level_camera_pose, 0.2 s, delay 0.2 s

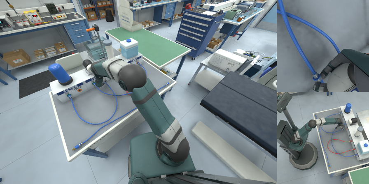R -291 582 560, 10 68 73, -61 62 -50, 3, tips 15 35 124, 16 60 125, 7 45 63. Base. Camera 632, 0 79 61, 100 0 0
R427645390510568573439562450003t500500500i500500500m500500500 B500500500

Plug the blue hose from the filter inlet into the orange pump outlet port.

R426645391510568573435560453000t505533484i507467482
